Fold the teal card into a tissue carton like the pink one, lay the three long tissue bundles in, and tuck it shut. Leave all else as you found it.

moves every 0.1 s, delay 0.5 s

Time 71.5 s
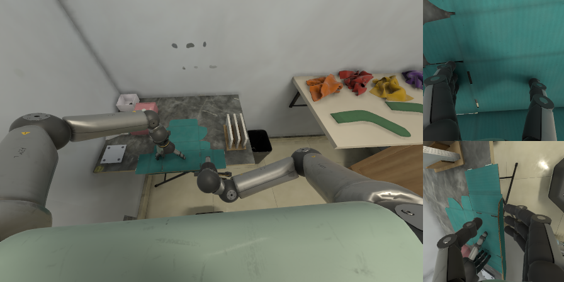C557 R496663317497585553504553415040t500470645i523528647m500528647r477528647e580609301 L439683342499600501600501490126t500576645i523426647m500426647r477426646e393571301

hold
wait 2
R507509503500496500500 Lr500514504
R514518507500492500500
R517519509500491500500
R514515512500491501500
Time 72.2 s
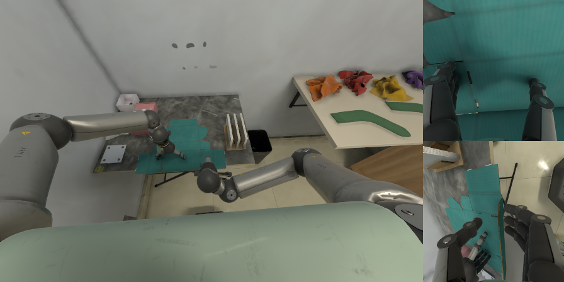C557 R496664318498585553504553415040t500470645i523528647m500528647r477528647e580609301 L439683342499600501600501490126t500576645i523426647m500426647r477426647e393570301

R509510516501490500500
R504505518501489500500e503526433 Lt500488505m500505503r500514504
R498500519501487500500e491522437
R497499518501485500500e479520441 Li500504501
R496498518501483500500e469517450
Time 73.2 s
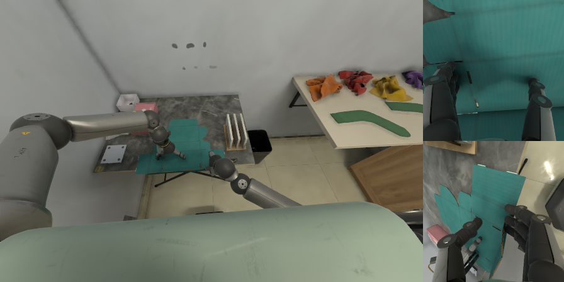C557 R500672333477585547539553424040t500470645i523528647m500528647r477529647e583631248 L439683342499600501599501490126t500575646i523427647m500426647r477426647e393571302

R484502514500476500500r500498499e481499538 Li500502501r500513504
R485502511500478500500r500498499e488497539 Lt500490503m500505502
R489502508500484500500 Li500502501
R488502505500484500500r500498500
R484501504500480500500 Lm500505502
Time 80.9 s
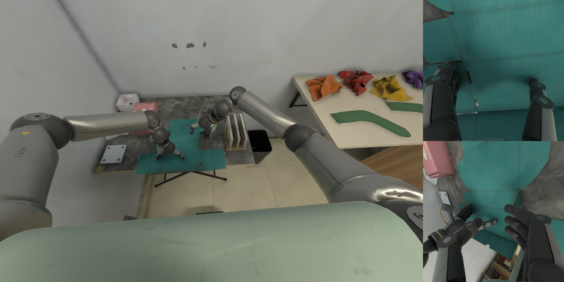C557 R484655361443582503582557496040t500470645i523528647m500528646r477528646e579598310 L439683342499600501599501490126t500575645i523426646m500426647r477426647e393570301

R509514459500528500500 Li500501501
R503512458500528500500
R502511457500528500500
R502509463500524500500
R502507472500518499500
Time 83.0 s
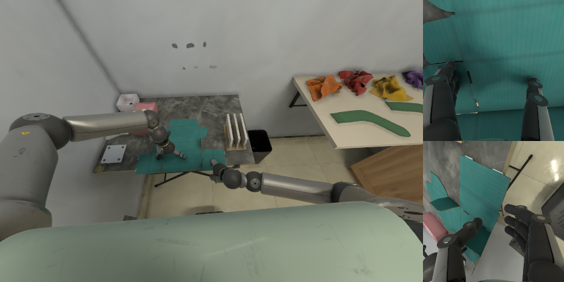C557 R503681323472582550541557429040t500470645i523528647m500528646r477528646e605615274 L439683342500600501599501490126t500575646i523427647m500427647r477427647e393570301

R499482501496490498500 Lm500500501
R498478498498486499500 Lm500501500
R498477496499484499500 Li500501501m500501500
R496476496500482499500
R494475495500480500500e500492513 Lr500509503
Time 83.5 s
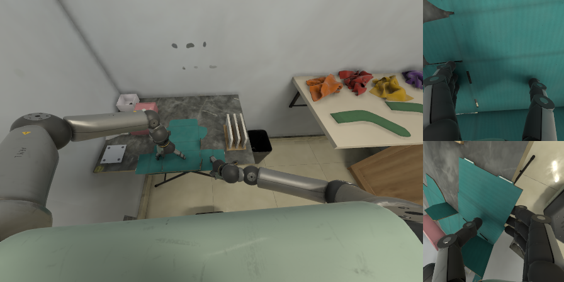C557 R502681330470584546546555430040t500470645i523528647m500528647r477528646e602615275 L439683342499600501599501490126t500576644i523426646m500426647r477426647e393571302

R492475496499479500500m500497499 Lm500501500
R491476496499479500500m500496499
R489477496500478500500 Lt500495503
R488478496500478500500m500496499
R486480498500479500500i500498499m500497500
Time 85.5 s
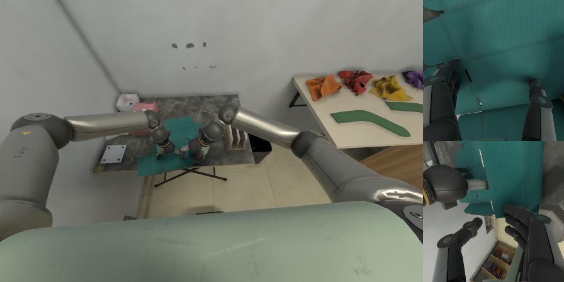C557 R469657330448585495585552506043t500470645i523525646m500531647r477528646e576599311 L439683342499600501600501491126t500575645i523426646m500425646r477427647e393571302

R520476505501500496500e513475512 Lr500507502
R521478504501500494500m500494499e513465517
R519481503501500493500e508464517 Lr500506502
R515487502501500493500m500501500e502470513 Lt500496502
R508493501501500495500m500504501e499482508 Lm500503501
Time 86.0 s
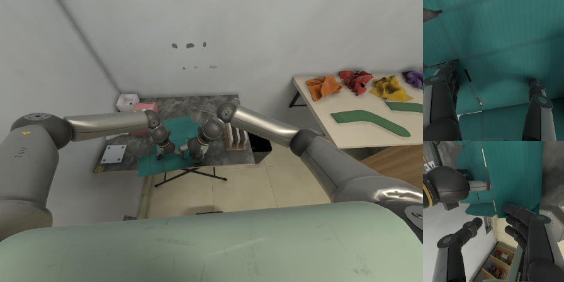C557 R473650331450586496586551506041t500470645i523528647m500529646r477528646e578595312 L439683342499600501600501491126t500575645i523426647m500425646r477426647e393571301

hold
hold
Lm500503501
Rt500498500i500502499m500504500r500502500 L498507494t500496501i500503500m500504501r500504501
Rt500494500i500505499m500507500r500506500 L498497494t500494500i500506500m500506500r500506500
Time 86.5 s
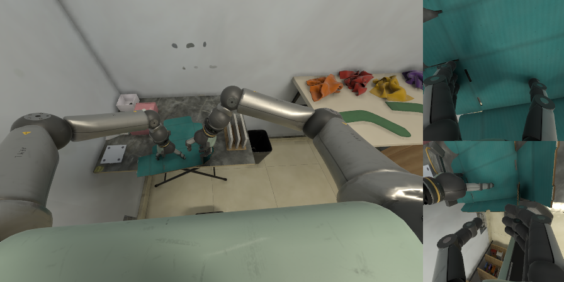C557 R482642332459591498591541507037t500470645i523529647m500525646r477528646e582580319 L439683342499600501600501491126t500576645i523426647m500425646r477427647e393571301

Rt500491500i500509500m500510500r500509500 L498484494t500491500i500509500m500509500r500508500
Rt500488500i500511500m500511500r500511500 L499467497t500488500i500510500m500510500r500510500
Rt500488500i500512500m500512500r500512500 L501457498t500490500i500510500m500510500r500510500e490474499
Rt500487500i500512500m500512500r500512500 L500457497501498499500t500492500i500510500m500511500r500510500
Rt500487500i500512500m500512500r500512500 L498463496501494498500t500494500i500511500m500511500r500510500
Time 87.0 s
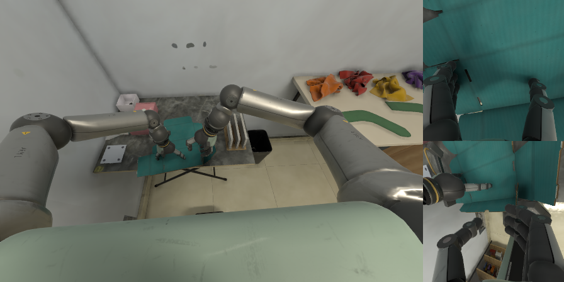C557 R482642332460591497591540507043t500469645i523530646m500530646r477530647e582580319 L439683341499600500600501490126t500574645i523429647m500428647r477429647e393570301

Rt500487500i500512500m500512500r500512500 L496478495501492498500t500494500i500511500m500511500r500510500
R499500500t500487500i500512500m500512500r500512500 L496489495502491498500t500494500i500511500m500511500r500510500
R495500504500500497500t500486500i500512500m500512500r500512500e488491507 L495496492503488497500t500493500i500511500m500511500r500510500
R491500509500499494500t500487500i500512500m500512500r500512500e477479514 L494497491504484495500t500492500i500511500m500511500r500510500
R488501511501499492500t500487500i500512500m500512500r500512500e469473516 L491496489505480494500t500491500i500512500m500512500r500511500
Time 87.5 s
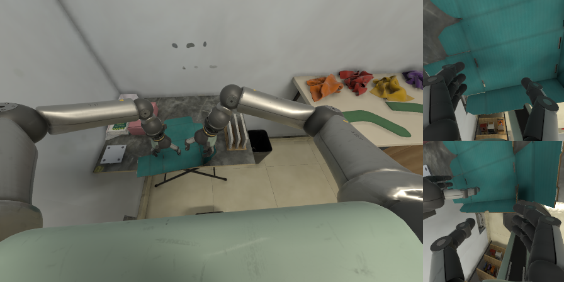C557 R482642332460591497591540507075t500453645i523546647m500546647r477546647e582580319 L439663340501600502600499494099t500560645i523444647m500444647r477444647e386559298

R486502513501500491500t500489500i500509500m500512500r500512500e465474514 L489496487506477494500t500490500i500512500m500512500r500511500
R485502515501500490500t500491500i500508500m500510499r500510499e459474512 L490496486506477493500t500490500i500512500m500512500r500511500
R484503516501500489500i500506500m500506500r500506500e451472510 L491495487506477493500t500490500i500505500m500505500r500506500
R483506514501500489500t500495500m500502500e448474506 L491495488506476494500t500491499i500505499m500505499r500506499
R482509512501500490500e449478501 L491496486506476494500t500490499r500505499
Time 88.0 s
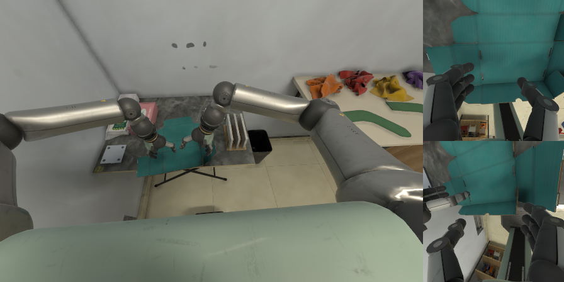C557 R479642335467594497594533507112t500435645i523564647m500564647r477564647e574572323 L435660336507599509598492520074t500552646i523460647m500460647r477459647e376559289

R483512509501500490500e448486496 L491496487506477493500t500489500i500502500m500502500
R484514507501500491500e448489493 L492495487506477493500t500494499i500503500m500503500r500504499
R487517504501500493500e456493491 L492495487506477493500t500484496i500509498m500509498r500510498
R490520502502500495500e466500490 L492495487506477494500t500499500i500500501m500501500r500500501
R492522501501500496500e470508489 L492495487506476494500t500499500i500499500r500499500
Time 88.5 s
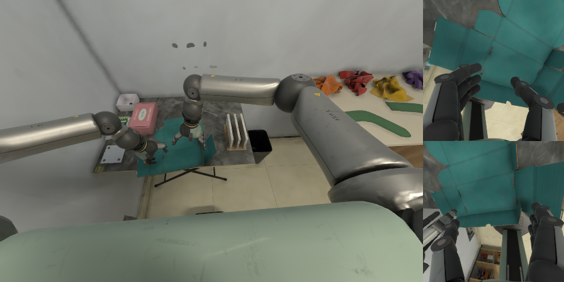C557 R469646344488599498599513508126t500424645i523574647m500574647r477575647e549559327 L430657329511596526575475561049t500538645i523472646m500471646r477471647e366560273

R494524500501500497500 L492496487506476493500t500502501i500495501m500496501r500495501
R497524500 L492496488506477493500t500501501
R500523499 L492496488506478494500
R501522499 L494496489505481495500
R501518499 L496497491504485496500
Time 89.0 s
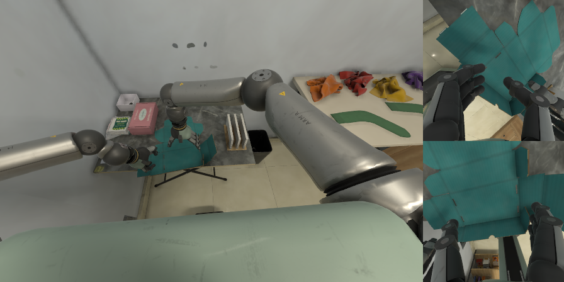C557 R463657347499600499600501508126t500424645i523574647m500574647r477574647e528556323 L425655322507591541538459583038t500529644i523474646m500474646r477474646e359560259

R501516499 L497500493503489498500
R502514499 L497504492502492498500
R501508499 L498516488502493498500
L499527484502494498500
R501499498 L499529484
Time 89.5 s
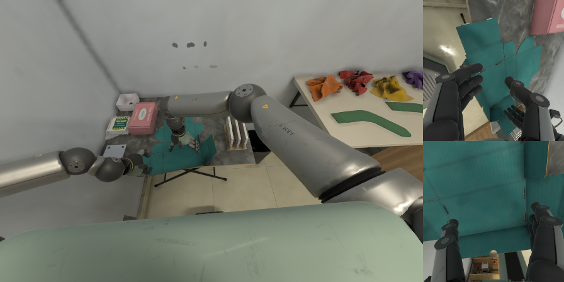C557 R462668347500600500600500508126t500424645i523574647m500574647r477574647e523564320 L421653318500586550505450586040t500530645i523472646m500473646r477472646e357560249

L499523488
L500512494
L501504497
L501500499e502498505
Re497504497 Le501498505
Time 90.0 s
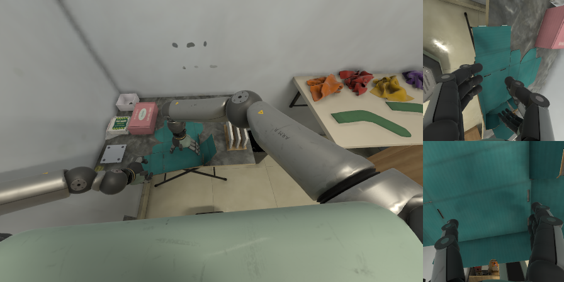C557 R462672347500600500600500508126t500424645i523574647m500574647r477574647e522566319 L420663312496585552493447585040t500530645i523472646m500473646r477472646e357564245

hold
hold
hold
Re499509498
Re501517496
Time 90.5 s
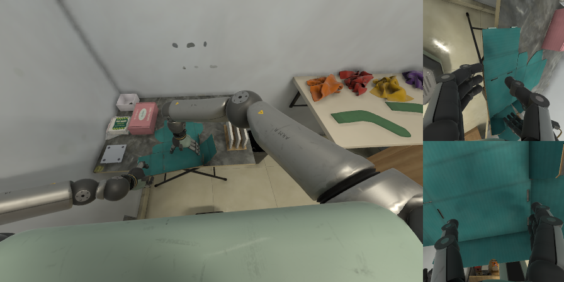C557 R462672347500600500600500508126t500424645i523574647m500574647r477574647e522567318 L419667310497585553493447585040t500530645i523472646m500473646r477472646e357565245

Re501519495
R501499499e500518494
Re499518494
Re499517493
Re499515493
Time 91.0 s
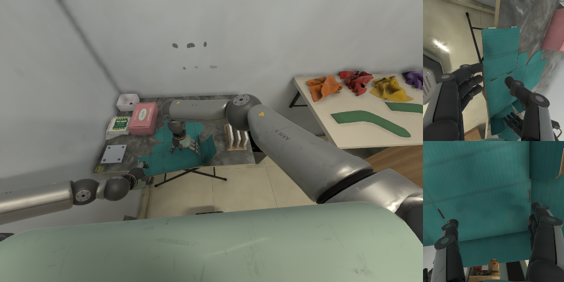C557 R462672347500600500600500508126t500424645i523574647m500574647r477574647e523571318 L419667310497585553493447585040t500530645i523472646m500473646r477472646e357565245

Re498514493
Re498514493
Re497514492
Re497513492
Re497513492
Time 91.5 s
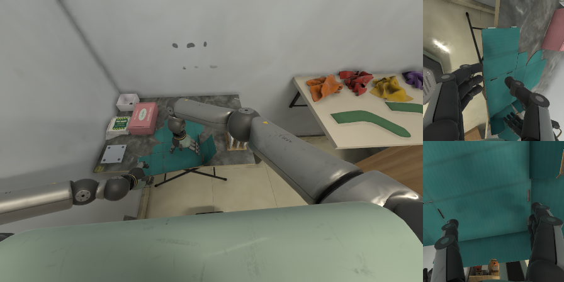C557 R462672347500600500600500508126t500424645i523574647m500574647r477574647e524580315 L419667310497585553493447585040t500530645i523472646m500473646r477472646e357565245

Re497513491
R501500499e496511491
R500508502500496500500e494504494
R499518506500492500500
R499522508500491500500 L501500498
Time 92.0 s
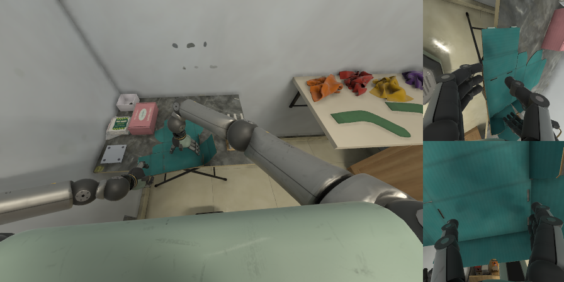C557 R462672347500600500600500508126t500424645i523574647m500574647r477574647e524588311 L419667310497585553493447585040t500530645i523472646m500473646r477472646e357565245

R499520507501492500500 L500501497500500501500
R500518503 L500502496
R501514500 L501501496
R503511497500501501500 L501501496
R503510495500503501500r500498501 L501503497500501500500
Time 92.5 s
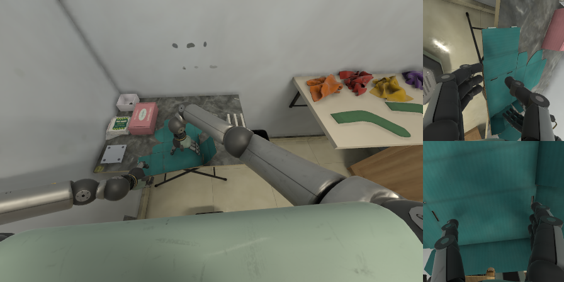C557 R462680350501600499598500519126t500424645i523574647m500574647r477574647e520590308 L419667310497585553494447585040t500530645i523472646m500473646r477472646e357565245

R503510491499505500500t500501500i500498501m500498501r500497501 L500503499
R504510486499507500500i500497501 L500502497
R504510482499509501500m500497501r500495501 L500501496
R505509481499509500500 L501500496
R505510483498508500500i500496501 L501500497
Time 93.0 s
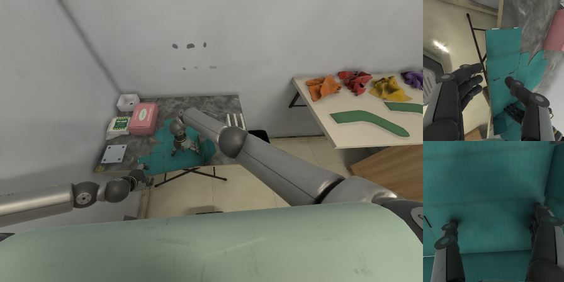C557 R461683351500600501598500520126t500424645i523576646m500576646r477577646e518589308 L419669309497585553495447585040t500530645i523472646m500473646r477472646e357566245

R504511487498506501500m500497502r500495502
Rt500503501r500495502
Rt500504502
Ri500496502m500496502r500494503
hold
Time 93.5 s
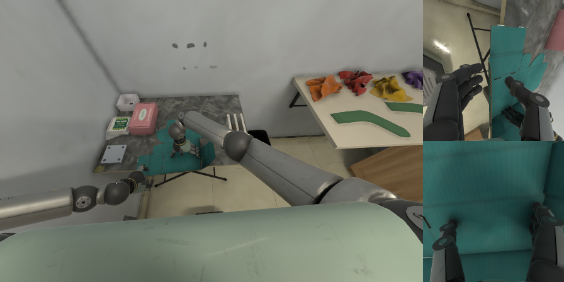C557 R461683345501600501600499508126t500422644i523575646m500575646r477576645e522594307 L419669307497585553495447585040t500530645i523472646m500473646r477472646e357566244

Rt500505502r500494503 L500500500500501500500
Rm500496501r500493503 L494505503500502500500
L486511508500504500500
Rt500506503m500496501 L484511514500507500500
Ri500496502 L486507519500509500500
L492501521500511501500
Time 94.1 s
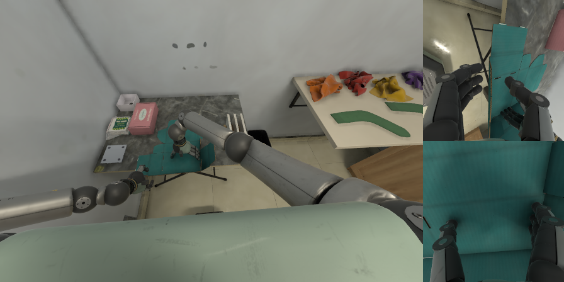C557 R461683345501600501600499507126t500423644i523574646m500575647r477575646e522595306 L419670307497585553495447585040t500530645i523472646m500473646r477472646e357566244

Rt500507503m500496502r500492503 L498497520500515501500
L503495521500519500500
Rt500507503m500495502 L504494523501521500500r500501500
L505496520500519500500
Rt500508503 L505498515500515500500
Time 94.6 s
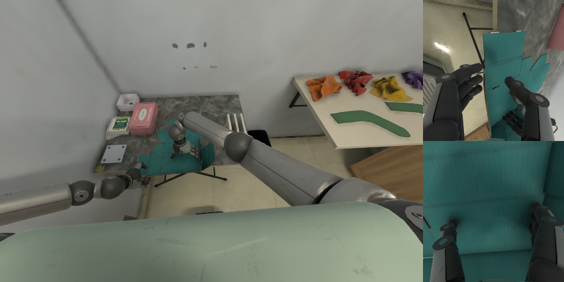C557 R462683345501600501600499507126t500423644i523574646m500575646r477575646e523595306 L412674315504585553507447585040t500530645i523472646m500473646r477472646e356564244

Rr500491503 L507499514500516500500r500503500
L510501515500520500500
Rt500508503i500495502 L512502517500523500500
L512502516500522500500
Rt500509504 L511502512500518500500r500502500
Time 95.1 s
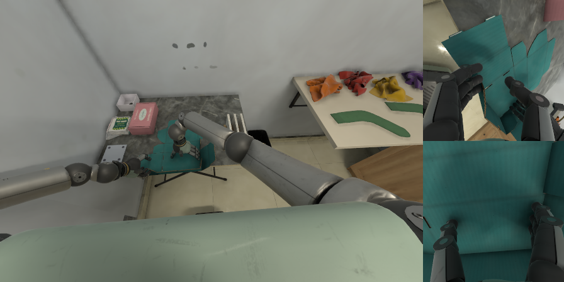C557 R461683345501600501600499507126t500423644i523574647m500574646r477575646e523595306 L414672326522585548535447577040t500530645i523472646m500473646r477470647e357563248

Rr500490503 L510501507500514500500e505500516
Rm500494502 L513502506500516500500e507500520
Rt500510504 L517503507501521500500
Rr500490504 L518503507500522501500
L517503506500520501500
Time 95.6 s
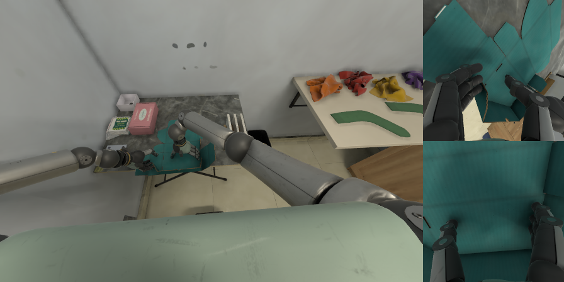C557 R461683345501600501600499507126t500423644i523574647m500574646r477575646e523595306 L420674333539585536562447558040t500530645i523472646m500473646r477472647e359565257

L517502504500518500500
Rt500510504 L517502500500517500500
Rt500511504 L519502499500518500500r500500499
Rr500489504 L521503497500518500500
Ri500494502m500494503 L524504493500515497500r500499500
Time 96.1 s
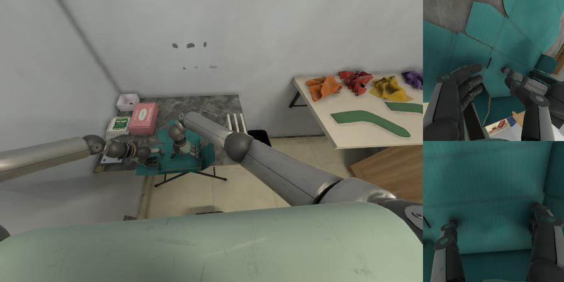C557 R461683345501600501600499507126t500423645i523574647m500574646r477575646e523595306 L429675337549585520579447531040t500530645i523472646m500473646r477473647e364566269

L524504488501512494500
L520503484501507495500
Rt500511504 L514502485
L508501490500500499500
Rt500512504
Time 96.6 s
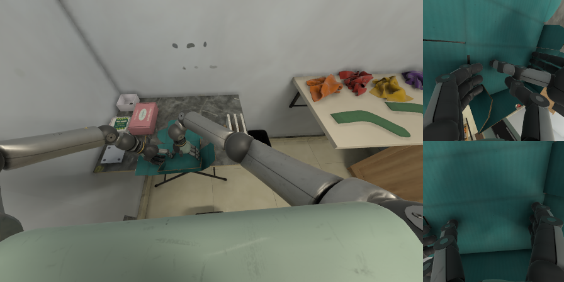C557 R461683345501600501600499507126t500424645i523574647m500574646r477575646e523595306 L438677335555584505583445508040t500530645i523472646m500473646r477473646e371568279

Rr500488504
Rm500493502 L501500500
hold
L500500500
L496499506500498500500r500499501
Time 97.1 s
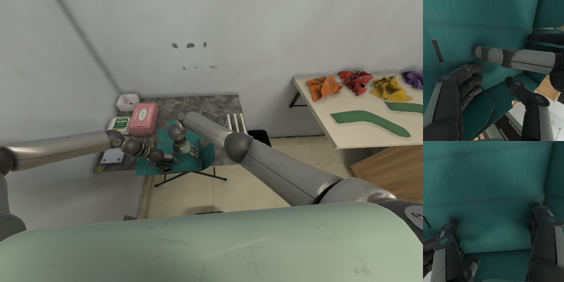C557 R461683345501600501600499507126t500424645i523574647m500574647r477575646e523595306 L445678329559581502581441502040t500530645i523472646m500473646r477472646e371569279

L490499513500496500500
Rr500488504 L482499516500495501500
Rt500513505 L475500515500496503500
L468499513500498504500
Rr500487504 L464498511499499505500r500501499
L465495516499500505500
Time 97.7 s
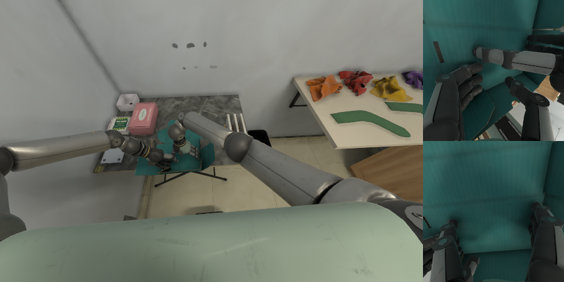C557 R461683345501600501600499507126t500423644i523574647m500574646r477575646e522595306 L443678332559581504581441504040t500530645i523472646m500473646r477472647e371569279

Rt500514505 L470492525500500504500
L473489533500500504500
L475489534
L480490529500500503500
L485493520
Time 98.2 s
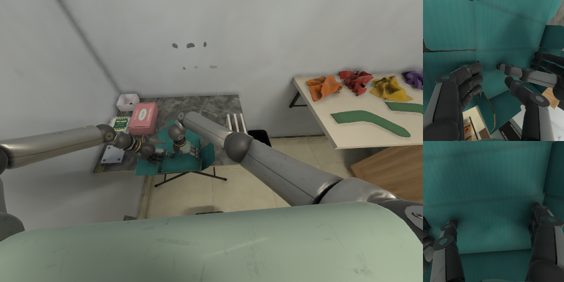C557 R461683345501600501600499507126t500424645i523574647m500574646r477574646e523595306 L427678339554584505584446508040t500530645i523472646m500473646r477472647e371566279

L492496511
Rm500493503r500487504
Rt500515505 L501499500
hold
hold
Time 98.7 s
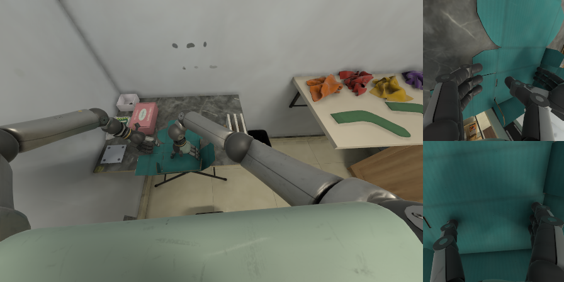C557 R461682345501600501600499507126t500424645i523574647m500574646r477574646e523595306 L413672355549587505587451508040t500530645i523472646m500473646r477472646e377564288

hold
L501500500
Rr500486504 L500501500
hold
Rm500492503
Rt500515505
hold
Ri500494502 L501503499
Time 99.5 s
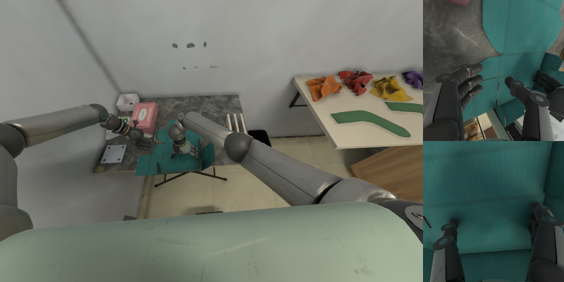C557 R461682345501600501600499507126t500424645i523574646m500575647r477574646e523595306 L412672357549587505587451508040t500530645i523472646m500473646r477472646e378564289

Rr500486505 L501511498
L501517498499500501500
L501519498
Rm500491502 L503515499
L508508499
L510500500
L509496499500500499500m500499501r500499501
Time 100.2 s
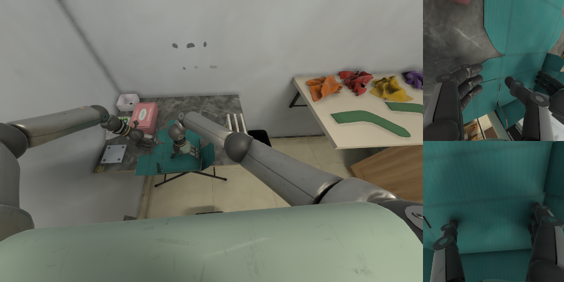C557 R461682345501600501600499507126t500424645i523574646m500574647r477574646e523595306 L412676356549587505587451508040t500530645i523472646m500473646r477472646e379567290

L507492499500500497500
Rm500493503 L505488499500500496500
L505484500501500494500
L507482500501500493500m500505499r500505499
Rm500493503 L511480500501500493500m500506499
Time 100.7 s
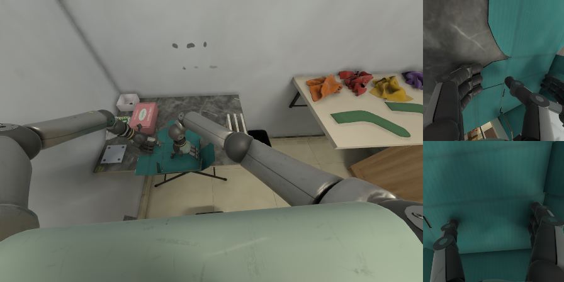C557 R461682345501600501600499507126t500424645i523574646m500573646r477574647e523595306 L414680356548588505587452509042t500530645i523472646m500471646r477471646e381569291

Rt500515505 L518478501m500507498r500507499
L527480502m500508498r500507499
L534485502r500507499
R504512494 L536494502m500505500r500505500
Rt500514505m500493503 L535503502r500500501
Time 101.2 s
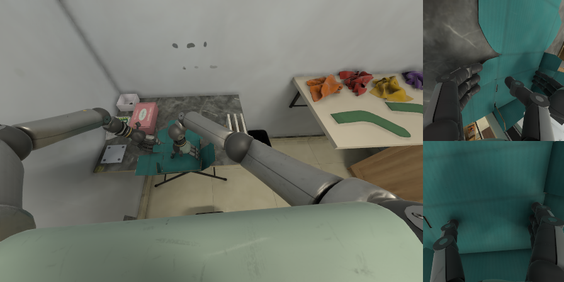C557 R462682345501600501600499507126t500425645i523574646m500574646r477574647e523595306 L415673356554584506583445508045t500530645i523472646m500468648r477468647e378566288

L531511502m500498501
Ri500494503 L526518501m500496502r500495502
L520521501m500493502r500493502
L514520501r500493502
Rm500494502 L509515500m500496500
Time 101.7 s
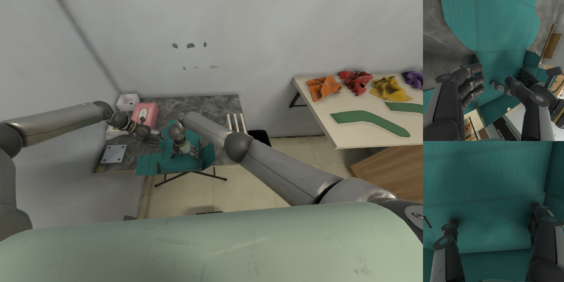C557 R461682345501600501600499507126t500425645i523574646m500574647r477574647e522595306 L429666358556582506582443508035t500530645i523472646m500478645r477478645e378564290

Rr500487504 Lr500496501
L502501500500500500500m500499500
Ri500495502 Lr500497500
L499494500
Ri500495501 L494484499e494488499
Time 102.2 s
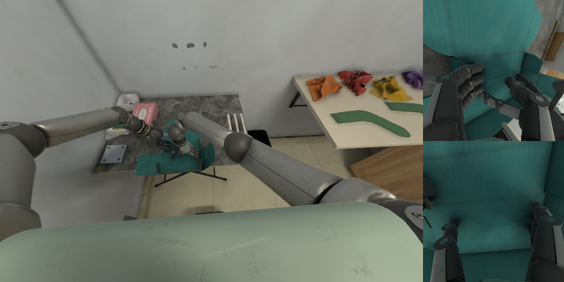C557 R461682345501600501600499507126t500425645i523574647m500574647r477574647e522595306 L440675359557582506582443508039t500530645i523472646m500473647r477474647e384571293

Rt500513505 L488473499r500499499
L482464498
L478462496500499500500r500501499
L476466494500498500500r500502500
L476478489499494500500
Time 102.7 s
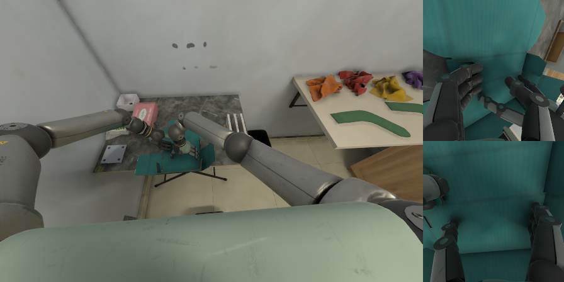C557 R461682344501600501600499507126t500425645i523574647m500574647r477574647e522595306 L440674359557582505582443508041t500530645i523472646m500472647r477471647e383569293

Rm500495502 L477493483499488500500
Rt500513504 L475507475500482500500
L469514466500475499500
Rr500488504 L469515461500471499500
L476514461500471500500
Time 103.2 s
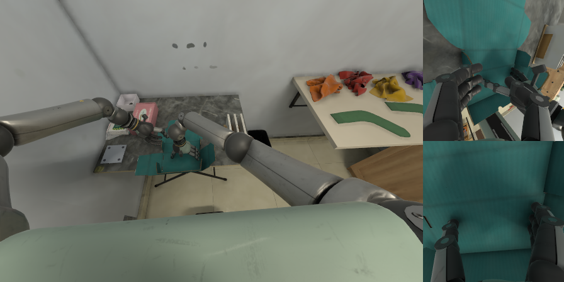C557 R461683345501600501600499507126t500425645i523574646m500574647r477574647e522595306 L427656356556582508581443512041t500530645i523472646m500472647r477471646e372558284

L486514460500472500500
Rt500512504i500495502 L495513459501473500500
L501512457500472500500
L504512455500471499500
L504511461500474499500
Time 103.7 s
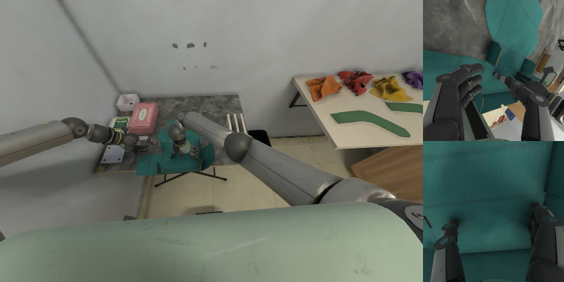C557 R462683345501600501600499507126t500425645i523574646m500574647r477574647e523595306 L413663339547582532568443547041t500530645i523472646m500472647r477472647e359560256

L502508470500480500500
Rr500487503 L501505481500487501500
Rt500511504 L501503491
hold
Rr500488504
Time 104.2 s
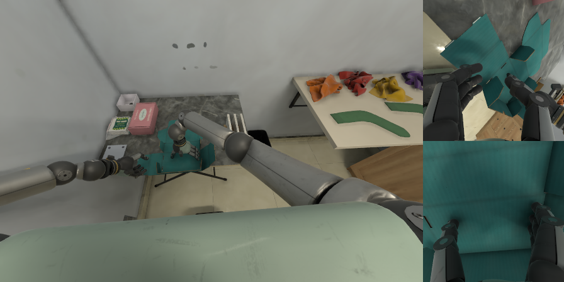C557 R461683345501600501600499507126t500425645i523574646m500574647r477574647e523595307 L412669317525582551535443574041t500530645i523472646m500472647r477472647e355559238

Rm500494501
hold
hold
Rm500495502r500489504 L501499501
hold
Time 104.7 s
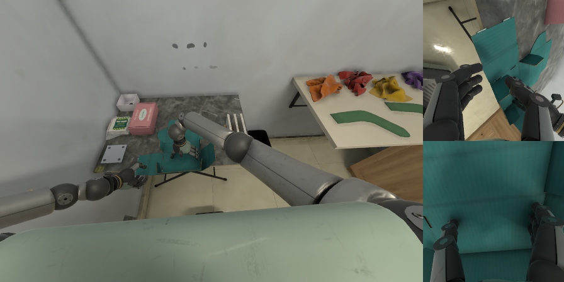C557 R461683345501600501600499506126t500425645i523574646m500573646r477573646e523595307 L412671312519582554527443578041t500530645i523472646m500472647r477472647e355559236

hold
Ri500495503
Rm500496502
L501501500
Ri500495502r500490504 L501510500
Rt500510504 L501521501
L501529502e504515520
L502532502501500499500
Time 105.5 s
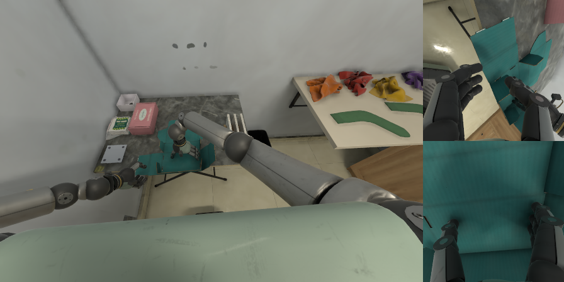C557 R461683345501600501600499506126t500425645i523574647m500573646r477573647e522595306 L412670312519582554527443578041t500530645i523472646m500472647r477472647e355559236

L501523508
Ri500495501 L500513512500500500500
Rm500497502 L499502516499501501500
Rt500510503r500491503 L499496515499503501500
L499489510498505501500
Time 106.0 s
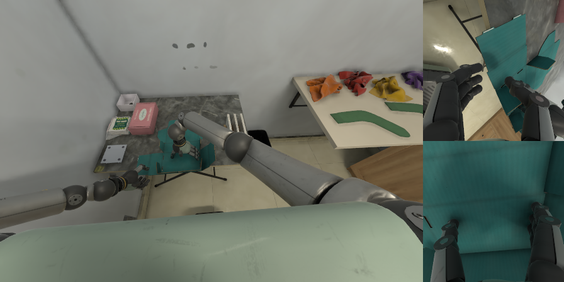C557 R461682345501600501600499506126t500425645i523574647m500573647r477573647e522595307 L412682313519582554527442577041t500530645i523472646m500472647r477472647e357566244

Rt500509503 L500483503496509502500
L501478498497513502500
Rm500496501 L503476497498515501500
L505476496499517500500
Rr500491503 L507475496500520500500
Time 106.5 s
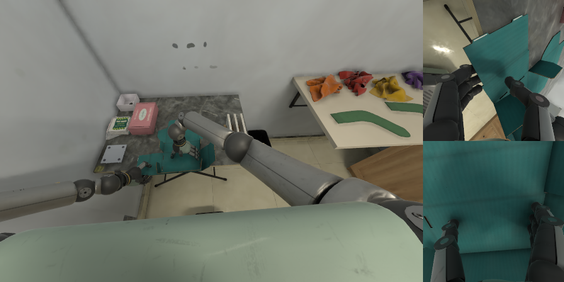C557 R461682345501600501600499506126t500425645i523574647m500574647r477573647e522595306 L411683320521583552531444577041t500530645i523472647m500472647r477472647e358567248

Ri500496502m500497501 L508474497500521500500m500502499
L510475497500521500500m500503499
L511476498500522500500m500504499
Rm500497501r500492503 L512477499500522500500i500501500m500505499
L514480501500521500500
